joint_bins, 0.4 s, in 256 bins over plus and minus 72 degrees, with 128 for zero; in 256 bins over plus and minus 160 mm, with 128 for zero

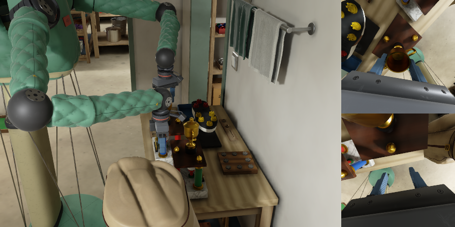R joints 35 73 -61 121 65 -77 41, 562 -432 213, 0 0 -100, 9 -100 0, 59. L joints 79 12 -100 106 76 -81 38, 587 -179 288, 0 0 -100, -86 -52 0, 59. Torso joints 945. Base. Camera 549 -1619 980, 4 88 -46, 100 -4 0

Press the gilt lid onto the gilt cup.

128 128 128 128 128 128 128 136 133 127 122 128 132 134 45 114 129 128 128 128
